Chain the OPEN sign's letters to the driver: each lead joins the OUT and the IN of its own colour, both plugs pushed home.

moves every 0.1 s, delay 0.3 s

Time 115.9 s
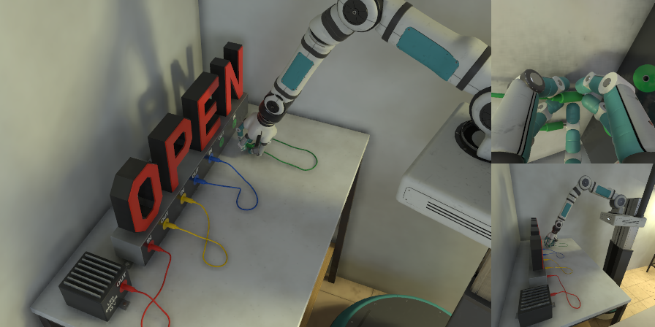C544 R500773554464589527464460584023t500479646i518494646m511515645r489515645l482494646e563628507

R505498500504499517500
R503498499503499512500
hold
Rr501499500
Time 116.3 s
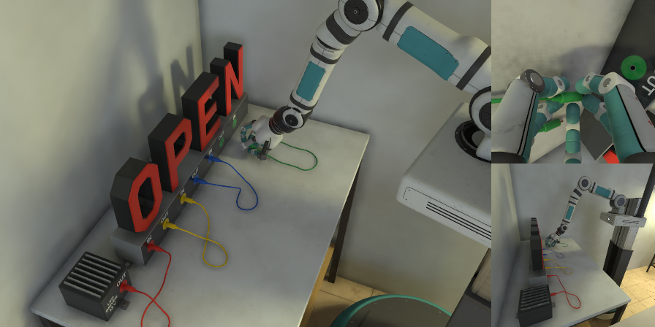C544 R501772554444576534475445580023t500479646i518494646m511515645r489515645l482494646e565630510

hold
hold
Rr500501501
Rt500499501i503499501m501502502r498503502l498499501
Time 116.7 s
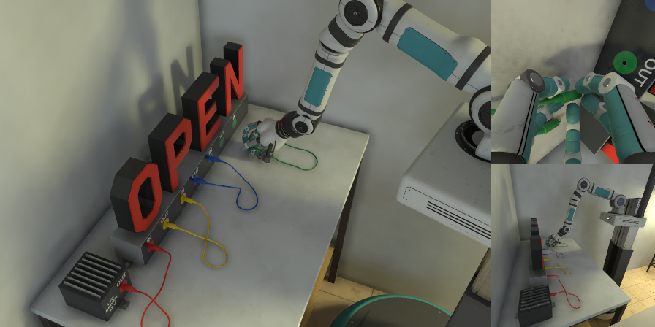C544 R501772554436569536480441578022t500480646i518494646m511515645r489515645l482494646e565632512

hold
Ri501500501m501501501r499501501l499500501
R502498500t500502499i498501499m498497499r502497499l502501499
Rt500511495i486504493m491488492r509488492l514505493
Rt500502500i499500500m499499500r500499500l501500500
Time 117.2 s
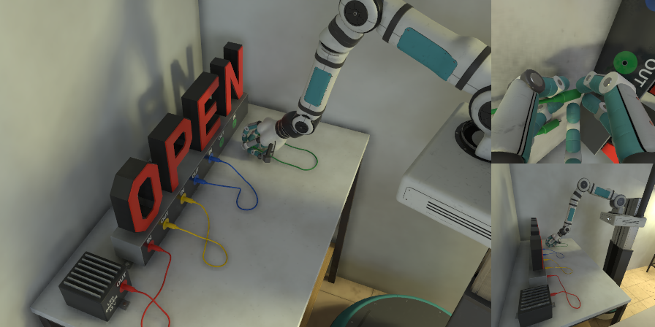C544 R501772554437569536480441578025t500479647i519494646m512516647r488516646l481494646e565632512

R501499500t500505498i494502497m496495497r504495497l507501497
Rt500507496i489503494m494491494r506491494l511502494
Rt500506496i491503495m495493495r505493495l509503495
Rt500507496i490503494m494491494r506492494l511503493
